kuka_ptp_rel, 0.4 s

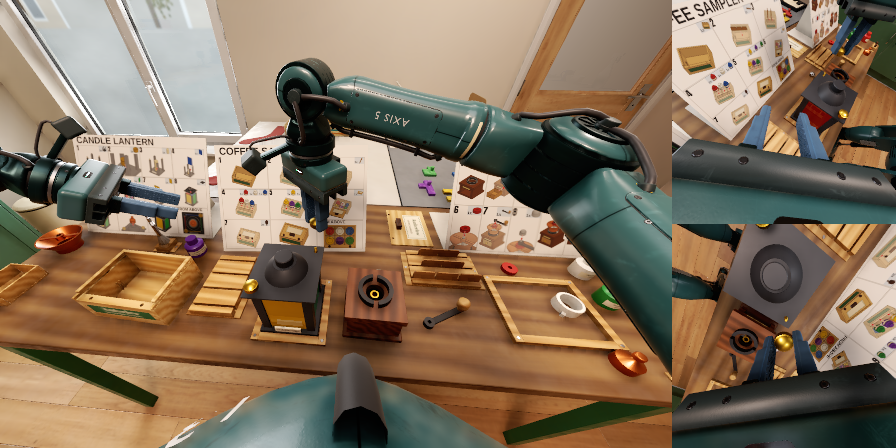R joints 99 2 -81 81 -83 100 -55, 428 65 237, 0 0 -100, 71 70 0, 24. L joints 78 94 -73 108 -42 59 -59, 424 331 259, 39 -74 -55, -88 -47 0, 36. Torso joints 384. Base. Camera 113 6 500, 76 5 -65, 7 -100 0

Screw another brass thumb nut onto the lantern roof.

R: PTP_REL {A1 0.00, A2 0.32, A3 0.08, A4 0.45, A5 0.04, A6 -0.03, A7 0.15}
R: GRIP(0.0)
L: PTP_REL {A1 0.08, A2 0.06, A3 0.13, A4 0.34, A5 -0.21, A6 -0.09, A7 0.36}
SET_base({forward 3.3, left 8.7, turn_left -0.10})
